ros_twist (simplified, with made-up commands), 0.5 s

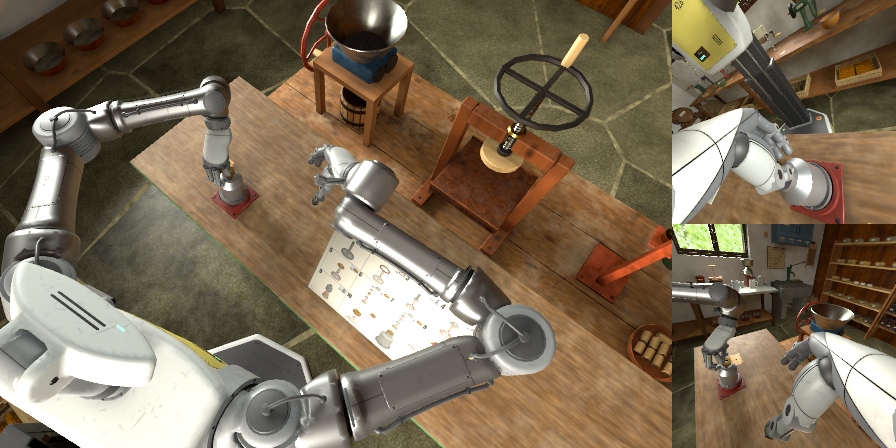R 564 -47 342, -21 45 -87, 90 43 0, 85, tips 10 0 134, 26 102 136, 7 101 135, -11 44 71. L 562 265 152, 0 1 -100, 93 37 0, 14, tips 17 -41 131, 25 -70 135, 6 -73 134, -11 -44 66. Base. Camera 154 -299 1155, 37 18 -91, 44 -90 0

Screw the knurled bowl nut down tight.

right_twist: {linear: {x: -0.001, y: -0.004, z: 0.000}, angular: {x: 0.00, y: 0.00, z: 0.00}}
right_gripper: {position: 0.086}
right_thumb: {thumb_x: 0.000, thumb_y: 0.000, thumb_z: 0.000}
right_index: {index_x: 0.000, index_y: 0.000, index_z: 0.000}
right_middle: {middle_x: 0.000, middle_y: 0.000, middle_z: 0.000}
right_ring: {ring_x: 0.000, ring_y: 0.000, ring_z: 0.000}
left_twist: {linear: {x: 0.000, y: -0.003, z: 0.000}, angular: {x: 0.00, y: 0.00, z: -0.02}}
left_gripper: {position: 0.042}
left_thumb: {thumb_x: -0.001, thumb_y: 0.008, thumb_z: 0.001}
left_index: {index_x: 0.000, index_y: -0.004, index_z: -0.001}
left_middle: {middle_x: 0.000, middle_y: -0.002, middle_z: 0.001}
left_ring: {ring_x: 0.000, ring_y: -0.002, ring_z: 0.003}
cmd_vel: {linear: {x: 0.001, y: -0.002}, angular: {z: -0.006}}
